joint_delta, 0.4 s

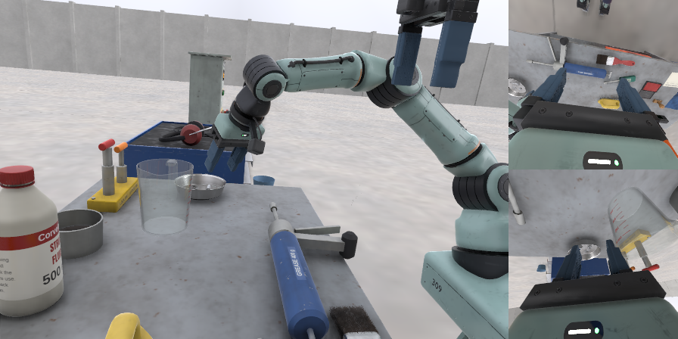R joints -8 38 11 63 -59 73 87, 567 -216 153, 32 -40 -86, 85 53 7, 47. L joints -46 15 -2 65 -19 110 39, 294 40 362, 0 0 -100, 0 100 0, 94. Torso joints 326. Camera 550 493 342, -8 -96 -27, -99 6 8

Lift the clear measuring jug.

R435587460356414522472504 L500500500500500500501500
